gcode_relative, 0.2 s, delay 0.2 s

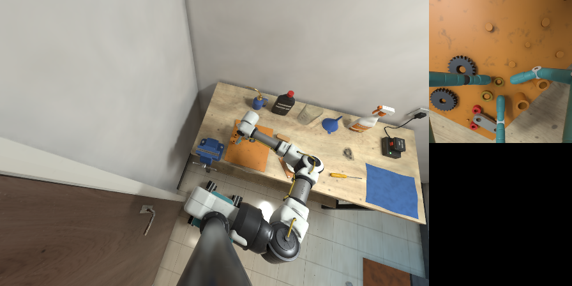R 514 58 5, 0 0 -100, -28 96 0, 36, tips 0 -24 167, 21 12 167, -21 12 167. Base. Camera 27 22 1096, 32 17 -93, 46 -89 0

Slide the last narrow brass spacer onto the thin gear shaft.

G91 G1 X1.7 Y-0.5 Z-7.1 A0.0 B0.0 C0.0 S26.3
M100 (thumb) 0.0 2.0 0.0
M100 (index) -2.0 -1.0 0.0
M100 (middle) 2.0 -2.0 0.0
